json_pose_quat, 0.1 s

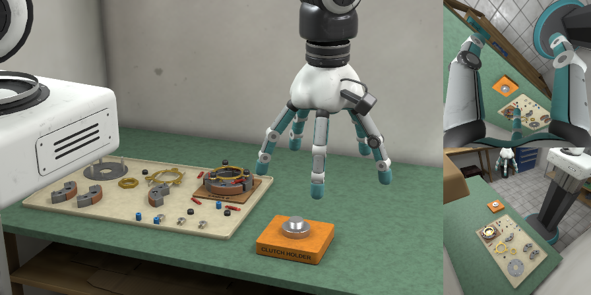R 423 -260 257, 0 0 -100, 0 100 0, 158, tips 0 -90 147, 85 -28 147, 53 73 147, -53 73 147, -85 -28 147. Base. Camera -481 -652 667, 79 49 -37, 52 -85 -2
{"arm": {"position": [0.423, -0.260, 0.257], "rotation": [0.001, 0.000, 1.000, 0.001], "gripper": 0.158, "thumb": [0.000, -0.090, 0.147], "index": [0.085, -0.028, 0.147], "middle": [0.053, 0.073, 0.147], "ring": [-0.053, 0.073, 0.147], "little": [-0.085, -0.028, 0.147]}, "base": [0.000, 0.000, 0.000]}

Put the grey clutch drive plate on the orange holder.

{"arm": {"position": [0.426, -0.259, 0.255], "rotation": [-0.001, 0.000, 1.000, 0.000]}, "base": [0.035, 0.010, 0.000]}
